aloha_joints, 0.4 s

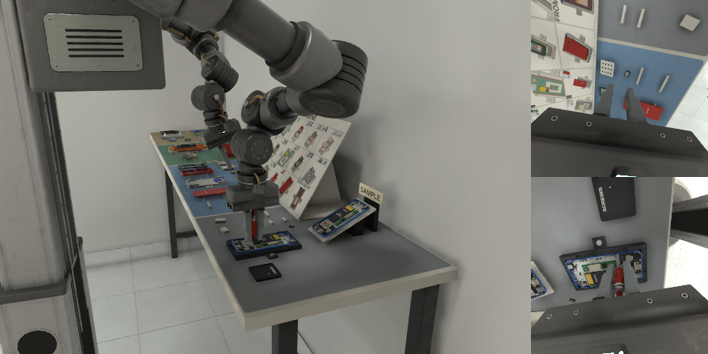R joints 64 -8 -113 93 -73 -27 94, 313 29 41, 1 -1 -100, -99 -14 -1, 15. L joints 75 58 -122 136 -55 -57 -114, 338 348 133, 35 5 -94, -94 1 -35, 22. Torso joints 936. Base. Camera 106 -773 430, 27 92 -29, 96 -28 0
[1.307, 1.009, -2.132, 2.381, -0.956, -0.997, -1.986, 0.20, 1.111, -0.146, -1.975, 1.617, -1.267, -0.474, 1.645, 0.13, 0.936, 0.000, 0.000, 0.000]

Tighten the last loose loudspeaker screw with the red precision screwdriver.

[1.305, 1.010, -2.131, 2.377, -0.952, -0.995, -1.992, 0.20, 1.074, -0.129, -1.928, 1.597, -1.300, -0.500, 2.613, 0.00, 0.936, 0.000, 0.000, 0.000]
